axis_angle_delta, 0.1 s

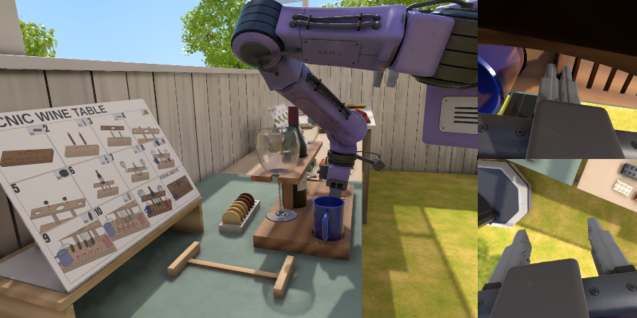R 430 -297 1125, 10 18 -98, 87 -50 -1, 70. L 330 146 825, 11 6 -99, 48 -88 0, 5. Base. Camera -105 809 1153, 75 -62 -24, -64 -76 -5

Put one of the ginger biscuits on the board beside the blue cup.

right position: 0.0 0.0 0.0
left position: 0.0 0.1 0.0; gripper: 1.4
